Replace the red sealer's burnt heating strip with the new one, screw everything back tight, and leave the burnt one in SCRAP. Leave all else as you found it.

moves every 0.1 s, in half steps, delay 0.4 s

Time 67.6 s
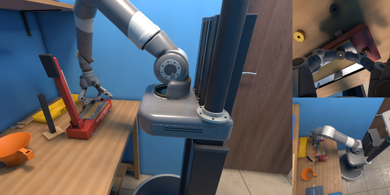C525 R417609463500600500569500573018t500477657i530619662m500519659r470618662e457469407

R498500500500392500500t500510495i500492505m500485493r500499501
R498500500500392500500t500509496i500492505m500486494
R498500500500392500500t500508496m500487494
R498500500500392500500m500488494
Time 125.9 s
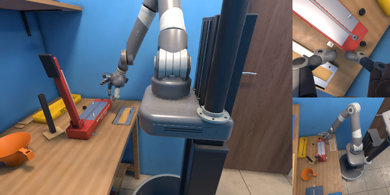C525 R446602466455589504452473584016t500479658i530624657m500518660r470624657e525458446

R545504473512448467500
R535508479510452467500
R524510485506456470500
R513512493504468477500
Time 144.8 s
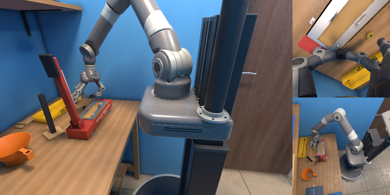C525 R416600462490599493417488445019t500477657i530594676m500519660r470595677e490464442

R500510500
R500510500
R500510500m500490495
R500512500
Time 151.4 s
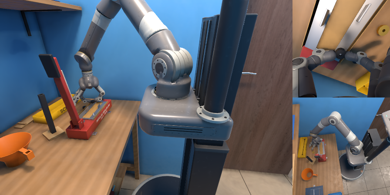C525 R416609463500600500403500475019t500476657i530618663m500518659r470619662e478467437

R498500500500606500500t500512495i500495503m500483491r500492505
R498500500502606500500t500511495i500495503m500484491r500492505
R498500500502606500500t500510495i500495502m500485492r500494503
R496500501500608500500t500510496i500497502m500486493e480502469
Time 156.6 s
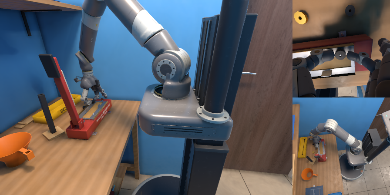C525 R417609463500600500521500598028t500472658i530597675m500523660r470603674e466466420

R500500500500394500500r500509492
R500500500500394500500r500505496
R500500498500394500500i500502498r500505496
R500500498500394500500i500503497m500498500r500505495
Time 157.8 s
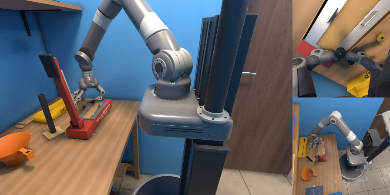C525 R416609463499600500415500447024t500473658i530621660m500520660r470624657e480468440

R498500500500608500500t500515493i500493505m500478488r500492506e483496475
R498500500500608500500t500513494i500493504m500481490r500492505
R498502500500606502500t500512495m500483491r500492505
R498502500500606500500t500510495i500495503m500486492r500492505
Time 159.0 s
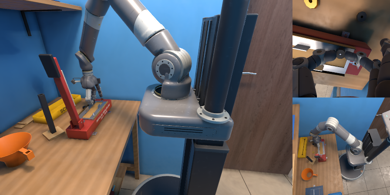C525 R417609463500600500504500600017t500477657i530600674m500518659r470598675e467466422

R500502502502462500500t500496500m500503500
R500500500500416500500
R500500500500396500500t500499500
R498500502500394500500i500505497m500502500r500506497e526496540
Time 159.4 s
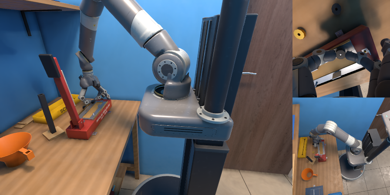C525 R417609463500600500567501575020t500476657i530602673m500520660r470601674e463467415

R498500500500394500500i500512492r500513492
R498498500500394500500i500516489r500513491
R500500498500394500500t500500501i500513491m500501500r500510493
R500500498500394500500i500510492r500510492
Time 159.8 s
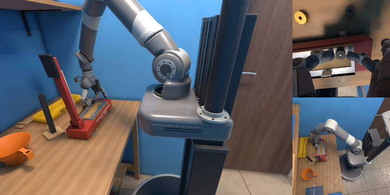C525 R417609463500600500521500598026t500473657i530602673m500522660r470601674e466466419

R500500500500394500500t500501501i500505496
R500500500500394500500i500503497r500505496
R500500498500394498500i500505496r500503497
R500500498500394498500m500498500r500506494
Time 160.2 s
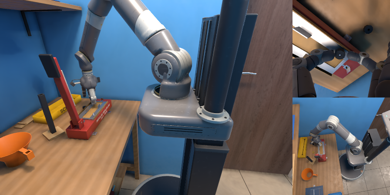C525 R416609463500600500451500587028t500473657i530615665m500524660r470613667e471466427

R500500500500394500500i500504496m500495500e526508536
R502500498500398500500
R500500500500432500500m500499500
R498500500500474500500t500505498i500499501m500494497r500505496
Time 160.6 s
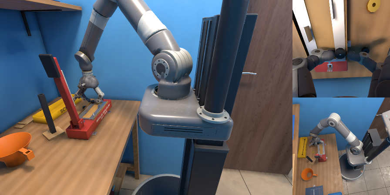C525 R416609463500600500401500513028t500473658i530621661m500524660r470619662e476467434

R500500498t500513494i500494505m500483490r500502499
Rt500518491i500493506m500475485r500497502
Rt500516492i500492506m500479488r500492506
Rt500516492i500492506m500478488r500492506
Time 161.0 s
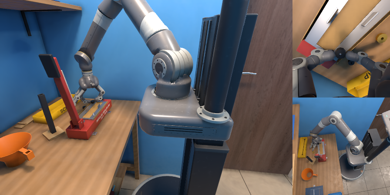C525 R416609463500600500416500446024t500473658i530624657m500521660r470619662e480468440

R500500500500518500500i500492506r500492506
R500500500500560500500t500514493i500492505m500480490r500492505
R500502500500596500500t500512494i500492505m500482491r500492505
R500502500500608502500t500511494i500492505m500484492r500492505
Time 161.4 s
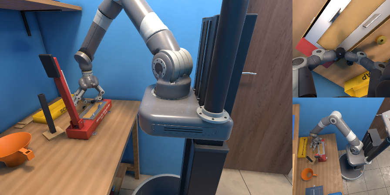C525 R416609463500600500417500444019t500476658i530618663m500518658r470617663e480468440

R500502500500608502500t500509495i500492505m500486493r500492504
R498502500500608500500i500492505m500488494
R498502500500608500500t500508496i500493504r500496502
R498502500500608500500m500489495r500495502
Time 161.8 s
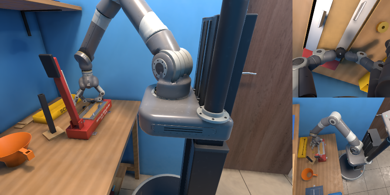C525 R416609463500600500402500483018t500477658i530608669m500518659r470607670e478467437

R498500500500608500500i500498501r500495502
R498500500500608500500i500499500e480500471
R498502500500606500500t500508496
R498502500500606500500i500499500
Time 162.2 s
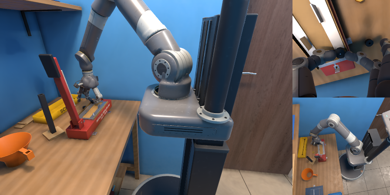C525 R417609463500600500421500562018t500476658i530599675m500518659r470599674e473466430

R498500500500608500500t500505498m500493497
R496500501502608500500t500501500m500499500
R496502501502588500500t500499500i500501500m500501500
R496502501500542500500t500497500m500502500
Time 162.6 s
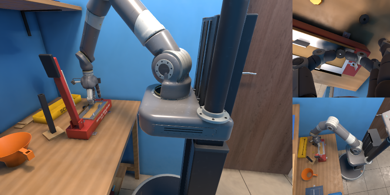C525 R417609463500600500492500600018t500476658i530597676m500518659r470595676e468466423

R498502502500490500500t500496500m500503500
R500502502500438500500
R500500500500404500500
R498500500500394500500
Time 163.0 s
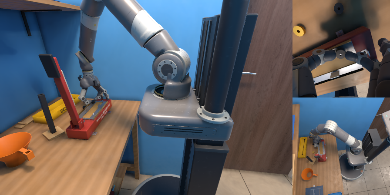C525 R417609463500600500564500577020t500476658i530596676m500519659r470595676e463466415

R498500500500392500500i500501499m500501500r500502499
R498500500500394500500t500501500i500514492m500502500r500515492e527498542
R500500500500394500500i500517490r500520489
R500500500500394500500i500516490r500520488
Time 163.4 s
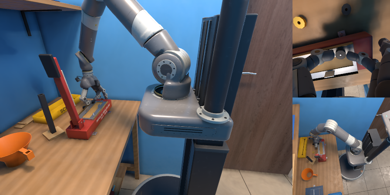C525 R417609463500600500532500595026t500473658i530597676m500522659r470595676e465466419

R500500498500394500500i500514490r500516489
R500500498500394500500i500510492
R500500500500394498500
R500500500500394498500i500503497r500502498
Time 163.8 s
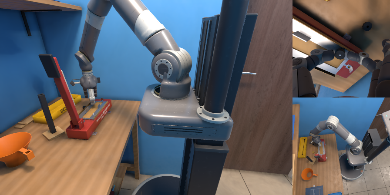C525 R416609463500600500461499592028t500472658i530604672m500523660r470602672e471466427

R500500498500394500500t500505500i500505496m500496501r500502498
R500500498500394500500t500501500r500502498
R500500498500414500500m500495500
R500500500500460500500t500501499m500498499
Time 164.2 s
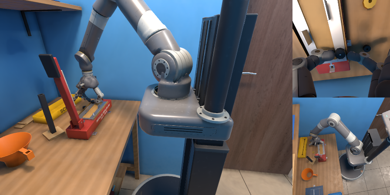C525 R416609463500600500403500524028t500473658i530620661m500524660r470622659e475466434

R500500500500512500500t500506497i500498502m500491495r500501499
R498500500500562500500t500513494i500494505m500483490r500497502
R498500500500596500500t500516492i500493506m500478486r500494505
R500500500500606500500t500514493i500492506m500482489r500493506e483496475
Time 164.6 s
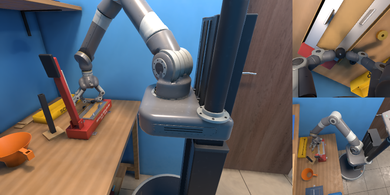C525 R416609462500600500413500450023t500474658i530624658m500520660r470621660e480468440

R500500500500608500500t500515493i500492506m500481490r500494504
R500500500500606500500t500513494i500492506m500482491r500495503
R498500500500606500500t500512494i500492505m500484492r500495503
R498502500500606502500t500510495i500492505m500486493r500493504
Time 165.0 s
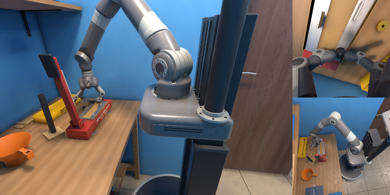C525 R416609463500600500403500475017t500477657i530621660m500517658r470617663e477467436

R498502500500606502500t500509496i500492505m500488495r500492504
R498502500500606500500t500508496i500492505m500489495r500493504
R498502500500606500500t500507497i500493504m500491496r500494503
R498502500500606500500i500496502r500494503
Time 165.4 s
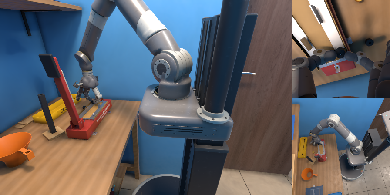C525 R417609463500600500422500563017t500477657i530611668m500518659r470609669e473466430

R498502500500606500500t500504498i500499500m500495498r500497501
R498502500500606500500t500501500i500503499m500499500r500502499
R498502500500588500500t500499500i500503498m500501500r500504498
R498502500500542498500t500497500i500502499m500502500
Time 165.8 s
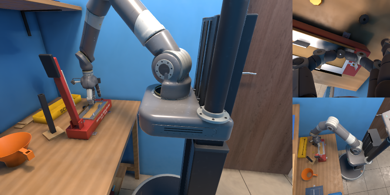C525 R417609463500600500493500600017t500477657i530601674m500518659r470601674e468466423

R500504502500492498500t500495500m500503499e502500508
R500504502502446500500e515496524
R500500500500416500500m500503500
R500498500500408500500t500499500i500507496r500508495
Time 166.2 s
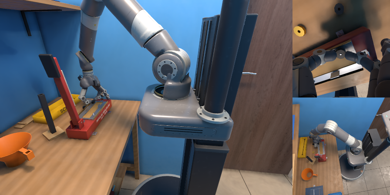C525 R417609463499600500564501577018t500477657i530602673m500519660r470600674e463466415

R498500500500406500500i500514490m500502501r500515490
R500500500500408500500t500500501i500514490m500502501r500518488
R500500500500408500500i500513490r500515489
R500500500500408500500i500510492r500509493
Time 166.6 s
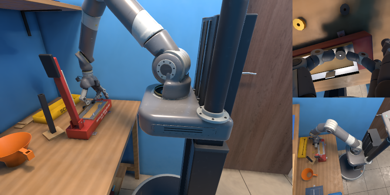C525 R417609463500600500537500593025t500473657i530603673m500522659r470601673e465466419

R498500498500408500500i500507494r500506495
R498500498500408500500
R500500500500408500500t500501500i500503498m500495500
R500500500500408500500r500501499
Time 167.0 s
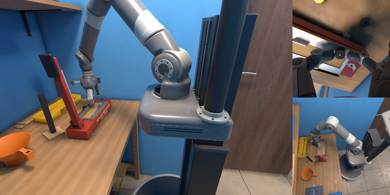C525 R416609463500600500466500594028t500473658i530617663m500524660r470618662e470466425

R500500498500424500500
R500500500500460500500t500502499i500499501m500499499
R500500500t500508497i500497503m500491495r500496504
R500500500500500500500t500515493i500494505m500481489r500493506
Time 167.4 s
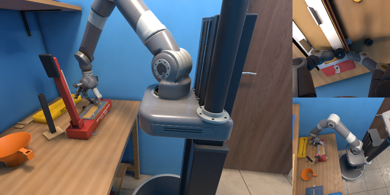C525 R416609463500600500413499548028t500473658i530624657m500524660r470624657e474466431

Rt500519490i500491508m500475484r500493506
R500500500500516500500t500516492m500478487r500492506
R498500500500554500500t500517492i500492506m500477487r500492506
R498500500500584500500t500515492i500492506m500478488r500492506
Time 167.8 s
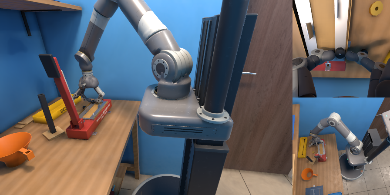C525 R416609463499600500401499514023t500473658i530625657m500520659r470624657e476466434

R498500500500592500500t500514493i500492506m500480490r500492505e484498479
R500500500500594500500t500513494i500492505m500482491r500492505
R500500500500594500500t500512494i500497502m500485492r500492505
R500502500500594500500t500510495m500486493r500492505
